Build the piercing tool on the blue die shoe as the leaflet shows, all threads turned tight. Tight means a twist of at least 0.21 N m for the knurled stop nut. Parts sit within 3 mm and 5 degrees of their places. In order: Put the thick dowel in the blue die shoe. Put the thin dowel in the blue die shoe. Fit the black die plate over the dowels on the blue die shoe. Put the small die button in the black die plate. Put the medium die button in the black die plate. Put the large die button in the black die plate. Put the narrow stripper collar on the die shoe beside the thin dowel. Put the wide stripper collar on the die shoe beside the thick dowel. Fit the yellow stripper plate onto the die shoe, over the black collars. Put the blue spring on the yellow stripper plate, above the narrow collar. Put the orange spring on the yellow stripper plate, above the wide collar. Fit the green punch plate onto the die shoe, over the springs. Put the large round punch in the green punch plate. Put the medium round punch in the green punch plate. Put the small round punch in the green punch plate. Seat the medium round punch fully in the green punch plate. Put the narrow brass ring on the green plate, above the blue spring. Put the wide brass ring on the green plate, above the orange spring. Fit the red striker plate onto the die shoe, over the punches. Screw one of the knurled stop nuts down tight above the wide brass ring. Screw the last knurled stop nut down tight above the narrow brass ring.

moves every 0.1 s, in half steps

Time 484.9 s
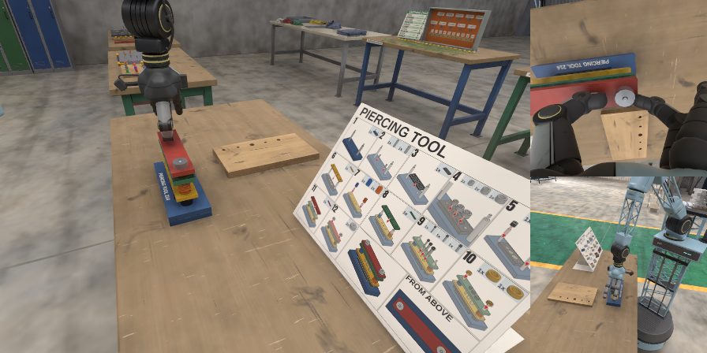C532 R435581437499600502475498597039t500470657i530625657m500533661r470624657e427402400

R519500493
R505500519m500493498
R490500543m500492498
R477500533m500497499
R471500505m500501500
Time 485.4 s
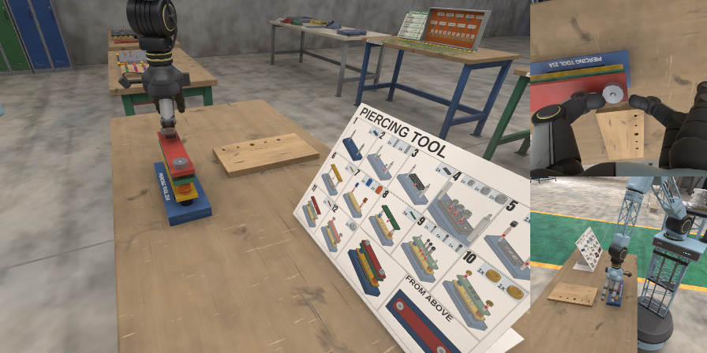C532 R434581442499600502475498597035t500467658i530625657m500526660r470624657e426404402

R468498494
R467498500
R470500510t500503499m500501500
R477500510t500504499
R497500482t500505499
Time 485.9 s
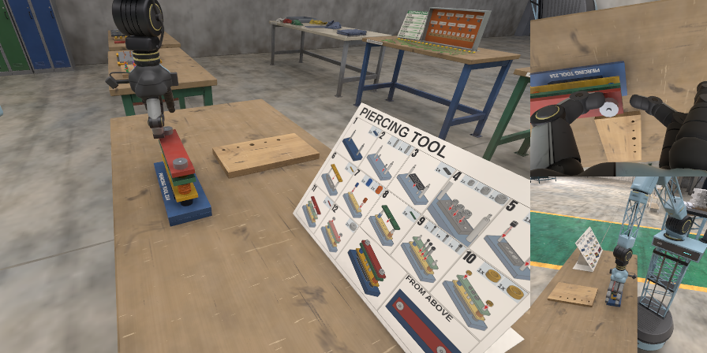C532 R427581441499600502475498597038t500467658i530625657m500528660r470624657e421403403

R515500458t500506498
R527500466t500503499
R529500492t500499500
R528502504t500499501
R530502500
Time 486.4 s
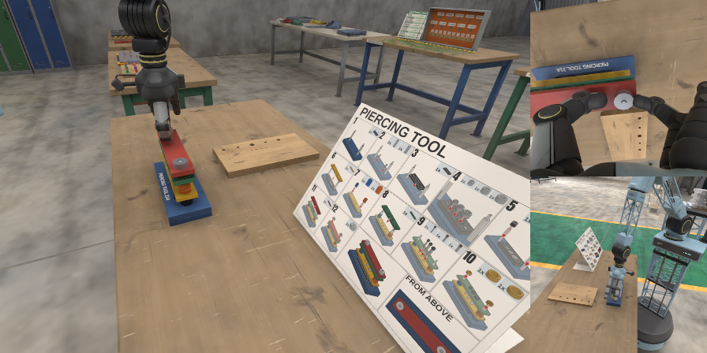C532 R434581437499600502475498597039t500470658i530625657m500532661r470624657e426402401

R527500492t500499500m500496499
R519500493m500494499
R505500519
R490498543m500492498
R477498533m500496499
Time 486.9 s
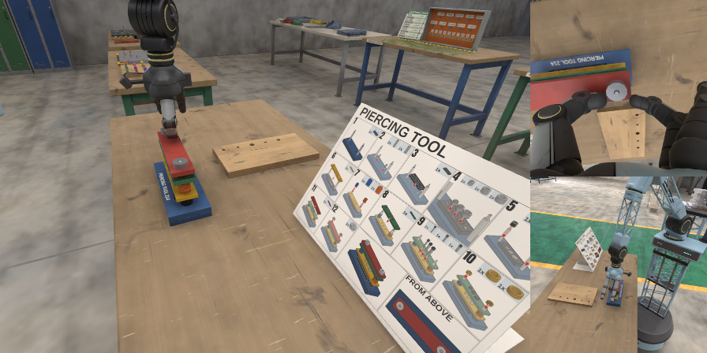C532 R436581442499600502475498597034t500469658i530625657m500526660r470624657e427403401

R471500505m500501500
R468500494
R467500500t500503500
R472500509t500504499
R477498510
